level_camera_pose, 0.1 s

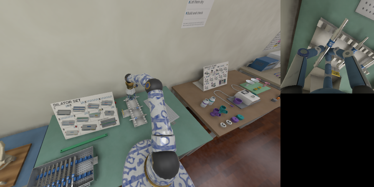R -91 701 646, 0 100 0, 34 0 -94, 8, tips 0 -18 147, 6 7 143, -6 7 143. Base. Camera 768, 0 70 72, 100 0 0
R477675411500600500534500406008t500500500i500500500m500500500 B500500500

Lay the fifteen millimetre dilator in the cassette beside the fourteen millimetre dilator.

R478665404500600500529500404000t500517491i489490491m512489491
